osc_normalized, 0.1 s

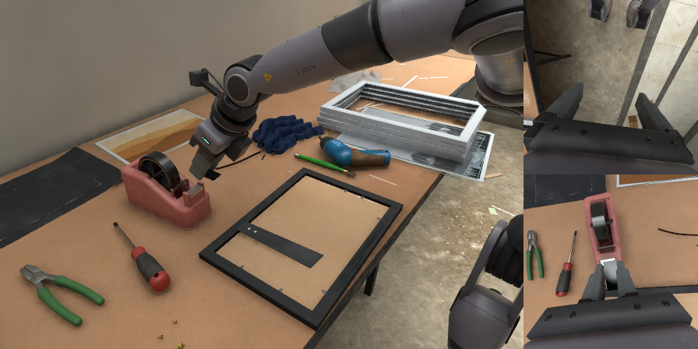R 374 -633 982, 7 -53 -85, -99 -13 0, 24. L 403 -13 1084, 0 0 -100, 0 100 0, 94. Camera 725 -192 1335, -63 -54 -56, -65 76 -2

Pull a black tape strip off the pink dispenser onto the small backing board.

[-0.065, 0.114, -0.004, 0.000, 0.000, 0.000, 0.57, 0.000, 0.000, 0.000, 0.000, 0.000, 0.000, -1.00]
